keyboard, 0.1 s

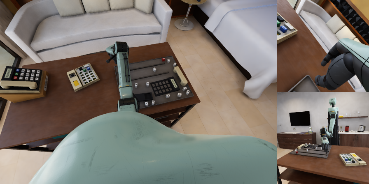R -191 679 673, -1 99 15, -60 -13 79, 19, tips 19 30 148, 20 83 150, 8 52 89, -13 48 80. Base. Head -20 60. Camera 1567, 0 87 49, 100 0 0

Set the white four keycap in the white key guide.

> d24 s16 q4 l1
